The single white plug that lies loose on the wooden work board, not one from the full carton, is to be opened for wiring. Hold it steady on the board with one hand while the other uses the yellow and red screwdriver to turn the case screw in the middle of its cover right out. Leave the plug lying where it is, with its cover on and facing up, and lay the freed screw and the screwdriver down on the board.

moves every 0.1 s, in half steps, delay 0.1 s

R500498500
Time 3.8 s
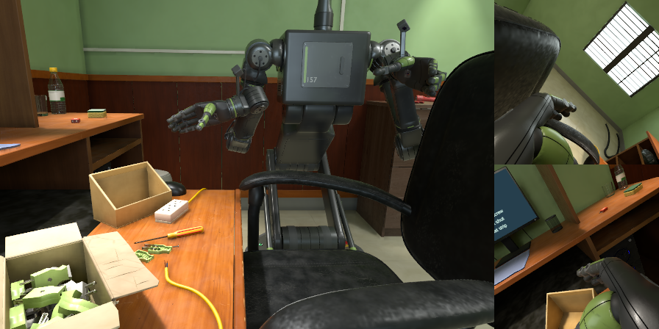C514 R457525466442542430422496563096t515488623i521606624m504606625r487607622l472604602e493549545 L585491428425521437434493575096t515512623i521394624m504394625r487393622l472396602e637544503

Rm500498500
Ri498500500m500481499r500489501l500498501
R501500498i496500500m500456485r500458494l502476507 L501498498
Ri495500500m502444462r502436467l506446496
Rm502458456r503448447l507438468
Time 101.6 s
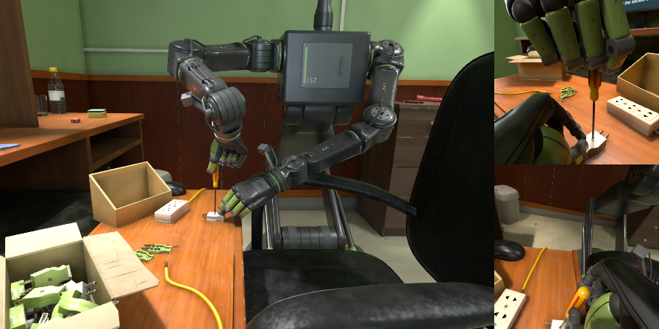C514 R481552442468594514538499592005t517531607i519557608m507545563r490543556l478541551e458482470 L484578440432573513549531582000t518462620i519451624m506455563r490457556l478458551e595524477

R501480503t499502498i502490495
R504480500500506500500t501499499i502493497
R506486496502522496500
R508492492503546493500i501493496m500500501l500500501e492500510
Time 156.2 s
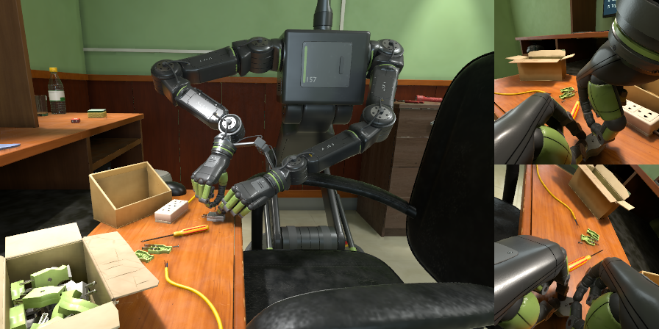C514 R479576440500600500446500416000t518538606i519553607m506543570r490541562l478539556e438493503 L484578439432573513549531582000t517462620i519450625m506455565r490458557l478459552e595524478

Li502512494m500500499r500499499l500500499
Li499509496
Lt498497499i495503498m500499498r500499498l500499498
Lt497506502i494496502m500499497r499499498l500499498
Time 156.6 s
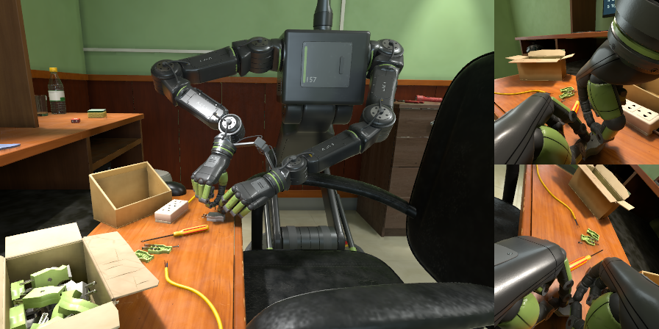C514 R479576440500600500446500416000t518538606i519553607m506543570r490541562l478539556e438493503 L484578440432573513549531582000t517461620i525454623m506455564r490457557l478459551e595524478

Lt497509503i495494502m500500499r499500500l501500500
Lt497507503i497498501m500501503r500501502l501501502
Lt498501500i501507497r500502503l501501503
Lt499494498i502514494m500500502r500501501l500500501
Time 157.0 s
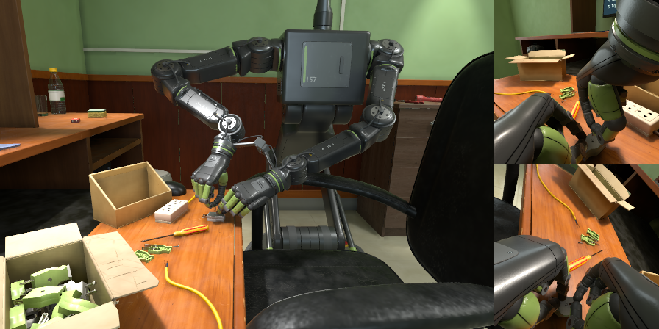C514 R479576440500600500446500416000t518538606i519553607m506543570r490541562l478539556e438493503 L484578439432573513549531582000t517462620i520450625m506456565r490458558l478459552e595524478

Lm500500499r500500499
Li498509495r500499498l500499499
Lt498497499i495504498m500499498r500499498l500499498
Lt497506502i494496501m500500497r500499498
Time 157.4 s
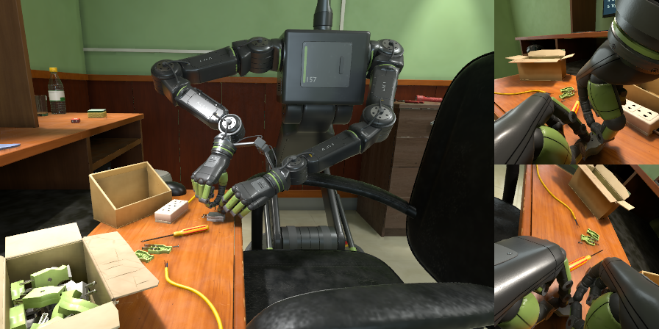C514 R479576440500600500446500416000t518538606i519553607m506543570r490541562l478539556e438493503 L484578440432573513549531582000t517461620i525455623m506456564r490457557l478458552e595524478

Lt497509503i494494502m500500499r500500499l501500500
Lt497507502i497498500m500501502r500501502l501501502
Lt498501500i501507497m500500504r500501503l501501503
Lt498495498i502513494m500500502r500500502l500501501
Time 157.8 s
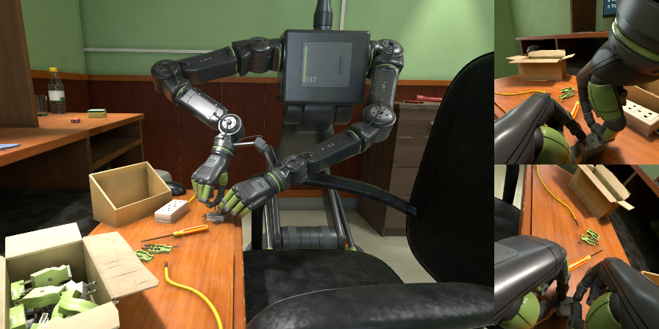C514 R479576440500600500446500416000t518538606i519553607m506543570r490541562l478539556e438493503 L484578439432573513549531582000t516462620i519449625m506456564r490458557l478459552e595524478

Li502512495m500499500r500499499l500500499
Li499509496m500500498
Li496505498m500500498l500499499
Lr500500499
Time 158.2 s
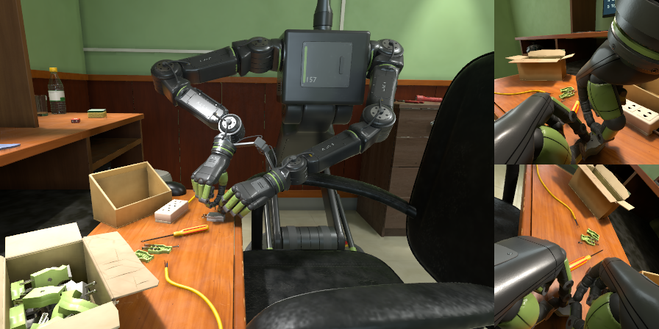C514 R479576440500600500446500416000t518538606i519553607m506543570r490541562l478539556e438493503 L484578440432573513549531582000t516461620i525455623m506455564r490457557l478459552e595524478

hold
Li498507496
Lt498497499
hold
Lt498500500i497503499m500499498r500499498l500500499
Lt498497499i497505498m500499499r500499499
hold
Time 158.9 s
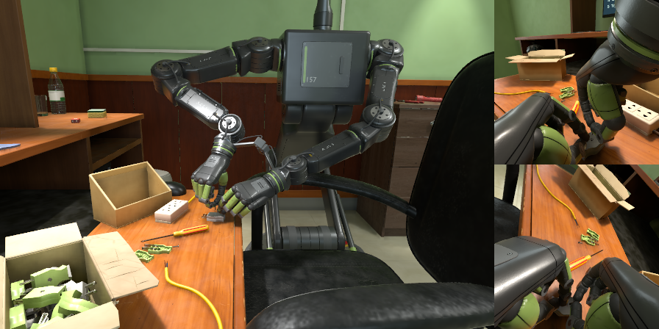C514 R479576440500600500446500416000t518538606i519553607m506543570r490541562l478539556e438493503 L484578440432573513549531582000t516460620i524453624m506454562r490456555l478458550e595524478

Lt498498498i499507496l501500500
hold
Lt498500499i498504498
Lt498498499
hold
Li498505498
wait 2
Li498504498
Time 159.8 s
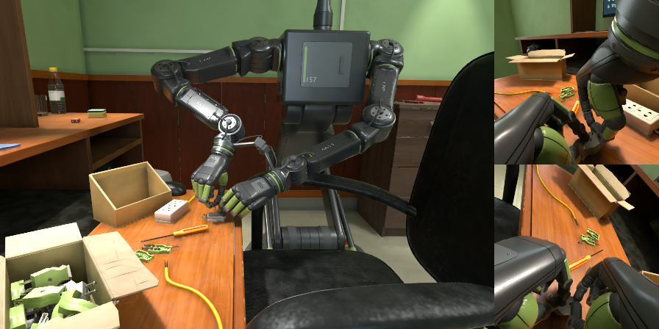C514 R479576440500600500446500416000t518538606i519553607m506543570r490541562l478539556e438493503 L484578440432573513549531582000t515460618i524454623m506454562r490456555l478458550e595524478

hold
hold
hold
hold
hold
hold
Lt498499500
Li499504498
hold
Lt498499499
Li498503498
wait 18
R496496505 L504496500t498501500i498502499
R490496509m500500499 L504492500t498503501i498500500
R481494514l501501499 L508484497t499504502i498499501
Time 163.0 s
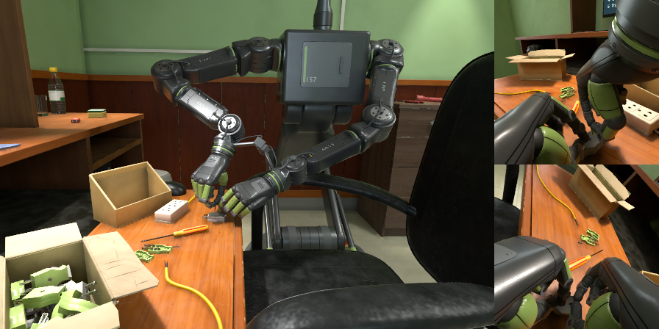C514 R479576441500600500446500416000t518538606i519553607m506543570r490541562l478539556e438492503 L484578439433573513549531582000t514460618i523454623m506454562r490456555l478458550e595524478

R477492519r500500499 L516478493t499510504i498493504
R479492524500498500500m500500499l500501498 L533474488t500504502i498498501m500501502r500501501l500501501
R484494528499496497500m500501498r499500498 L545474480t501500501i498502499l500500501
R495498539497494497500 L546468463t502496500i499506497m500500501
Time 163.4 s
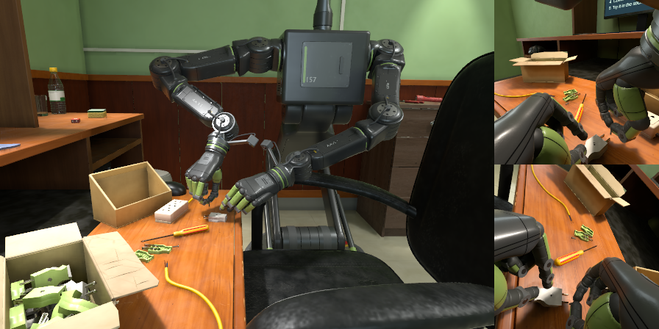C514 R474575445500600500447500415000t518538606i519553607m506543569r490541561l479540555e435488510 L489574437433573513549531582000t512468621i520450625m506455563r490457556l478459551e603520472

R505502550498494495500m500500498r500501498l500500499 L536464450t501501503i498494502m500501511r500503510l501502509
R511504552496492494500 L523460438
R511506552497490492500l501500499 L516460431i498493502l501502507
R510508550496492494500m500500499r500500499 L510466439t501498501
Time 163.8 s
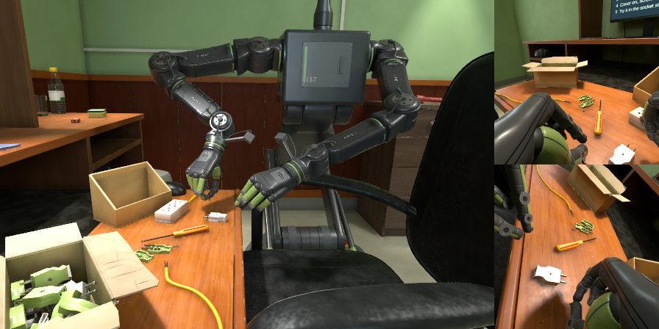C514 R475575454504600498451500413000t518538606i519553607m507544566r490542559l478541554e433486515 L496568427433573513549531582000t513468623i519450625m506457572r490460564l479461558e606514467

R509512541498494495500 L507474457t501496500
R507520525499496497500 L505484478t501496500
R504524510m500501499l500501499 Lt501496500i500501500
R504522502 Lt500497500
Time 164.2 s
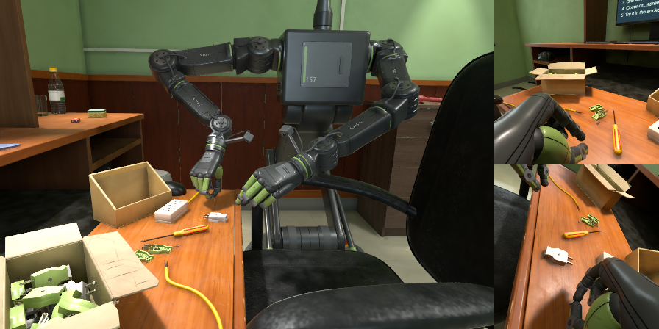C514 R476579462507600496456500410000t518538606i519553607m507544566r490542558l479541553e432484518 L497563417433573513549530582000t514465624i518448626m506456574r490460566l479461560e603507463

R504516500 Lt500497501
R506510500 Lt500496501i499501500
R507508499 Lt500496500
R508506497 Lt501497499i500503499
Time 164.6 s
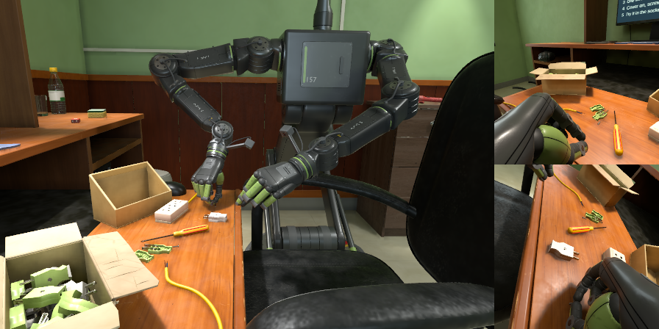C514 R477583462508600496456500410000t518538606i519553607m507545565r490542558l479542552e433487517 L497563417433573513549530582000t514462625i517449626m506456574r490460566l479461560e603507463

R507508499 Lt501493498i501507498m500500498r500499498l500500498
R507510499 Lt501495498i501506498m500500497r500500497l500500497
R504510500i500498500 Lm500500497
R502510501t500501500i500499500 Lm500500497r500500497l500500497
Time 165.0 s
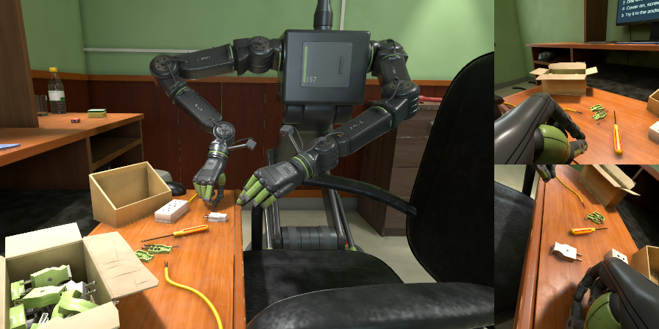C514 R478583461508600496456500410000t518537605i520552606m507545565r490542558l479542552e434488516 L497563417433573513549531582000t515460625i517449626m506456573r490460564l479461558e603507463

Rt500493502i499509501m500500502r500500502l500499502 Lm500500497l500499498
Rt500494501i499510501m500501504r500500503 Lm500500497
Rm500499506r500499504l501498503 Lt501496499i501504499r500499499
Rm500499505r500500503l501498503
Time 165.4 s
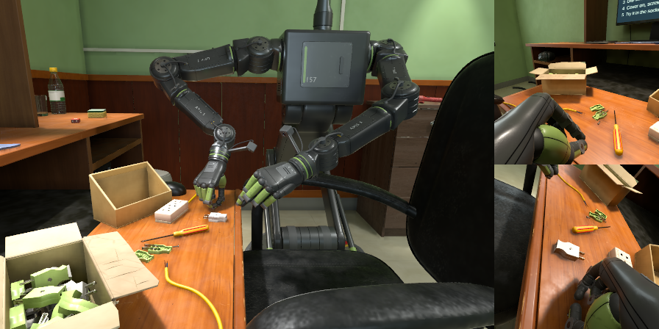C514 R479585461508600497456500410004t518533606i519559607m507545568r490542560l478541554e434490515 L497563417433573513549530582000t515460624i517449625m506456569r490460562l479460555e603507463

Ri499501500m500499504r500500502l501498503
Rm500499503r500500502
Rl500500502
Rm500500502r499500502
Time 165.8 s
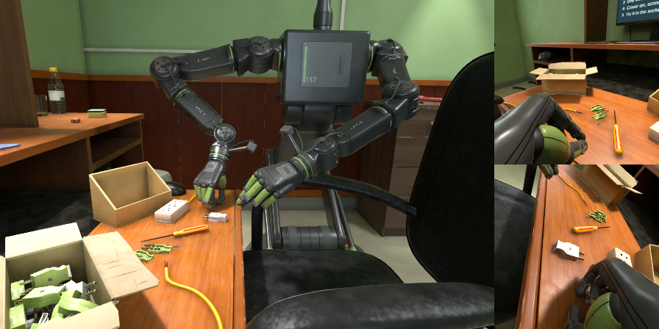C514 R479585461508600497456500410004t518533606i518561607m507543573r490541563l479538557e434490515 L497563417433573513549530582000t515461624i517449625m506456568r490459561l479460555e603507463

hold
Rr500499502l500500501 Lt500497499
R502492501 Lt500497498
R500484500t499494500i499506500
R500474494t499489501i499513500 Li500503499
R502466484t499489501
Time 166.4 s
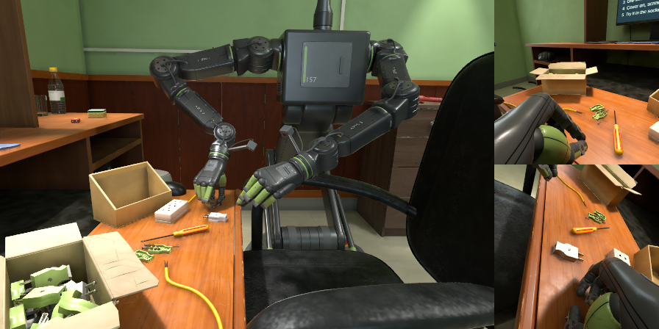C514 R478583461507600497456500410009t518530606i518564607m507544574r490540566l479539559e434488516 L497563417433573513549530582000t514461624i517450625m506456568r490459561l479460555e603507463

R504464465498498499500t499492502i499507500
R505466452499496497500t499496499
R504476450499492493500
R501484451498486490500t500500499 Li501502499
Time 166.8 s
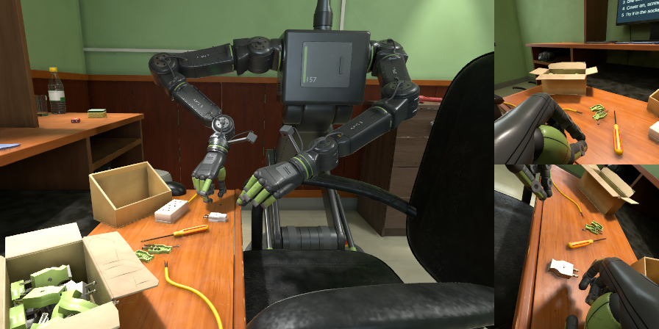C514 R479577454508600496457500410023t517520607i516574607m507544574r490540566l479539559e433486515 L497563417433573513549530582000t514461624i517450625m506456568r490459561l479460555e603507463

R499492456495480485500
R499500461494476482500
R499504465492474482500
R501504470492476482500
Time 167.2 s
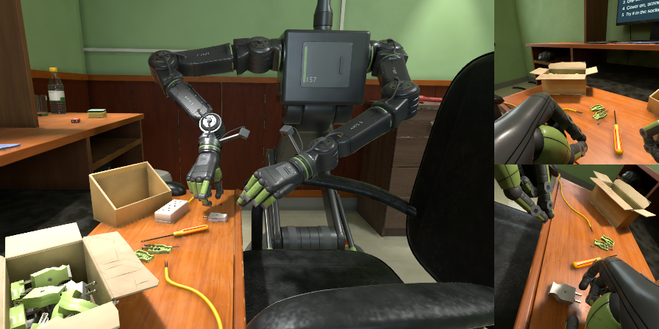C514 R479575443521598495472501404023t516520606i516574607m507544574r490540566l479539559e433485515 L497563417433573513549530582000t514462624i518452625m506456568r490459561l479460555e603507463

R500502478495482485500
R501500487498488490500e500496494 Lt501496499
Re501496492
R503496499
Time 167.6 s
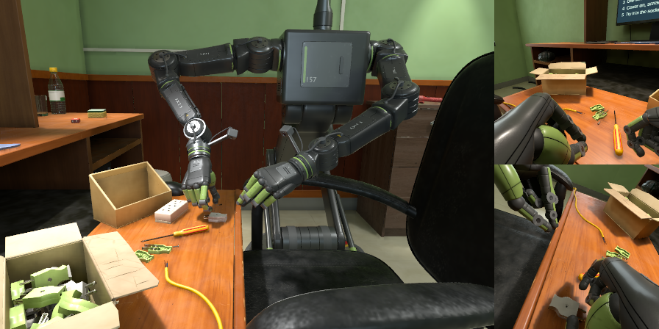C514 R479576439530595496484501401023t516520606i516574607m507544574r490540566l479539559e433484514 L497563417433573513549530582000t514462624i518452625m506456568r490459561l479460555e603507463

Li500499500
hold
Lt500496498
hold
R504502502
R506508502500498500500 Lt500496499
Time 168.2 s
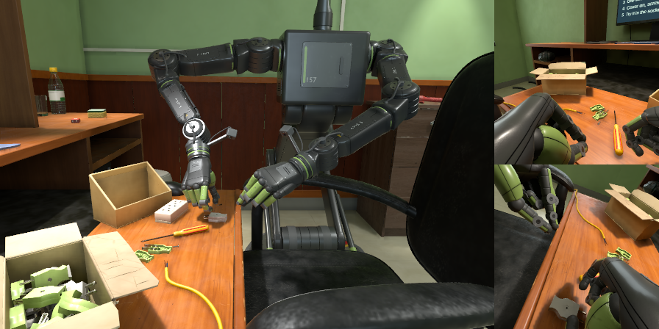C514 R479576438530595495484500401023t516520606i516574607m507544574r490540566l479539559e433484514 L497563417433573513549530582000t514463624i518452625m506456568r490459561l479460555e603507463

R507516503
R509520504500498500500
R507520503
R504518502
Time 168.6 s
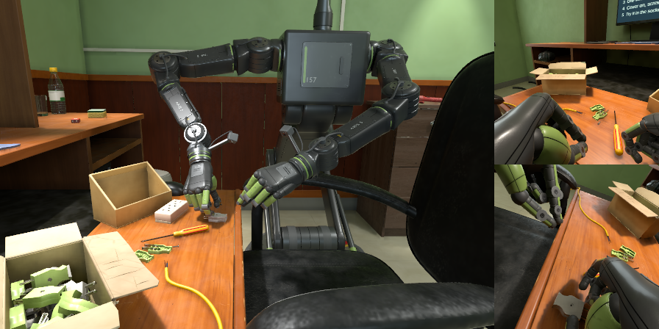C514 R481580439530595496486501401023t516520606i516574607m507544574r490540566l479539559e434486512 L497563417433573513549530582000t514463624i518452625m506456568r490459561l479460555e603507463

R501516503
R502514501 Li500498500
R502512501
R500508500 Lt500497499
